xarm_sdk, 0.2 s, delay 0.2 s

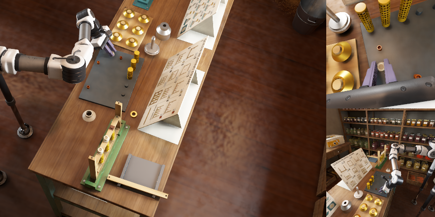R 615 410 834, 57 -1 -82, -1 -100 0, 18. Base. Camera 1050 -661 2404, -6 49 -87, 94 32 12
arm.set_servo_cartesian([614.8, 410.1, 834.3, -179.8, -34.9, -0.9])
arm.set_gripper_position(136)
base.move(0.0, 0.0, 0.0)

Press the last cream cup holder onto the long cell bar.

arm.set_servo_cartesian([624.9, 375.8, 878.5, -179.9, -34.8, -0.9])
arm.set_gripper_position(69)
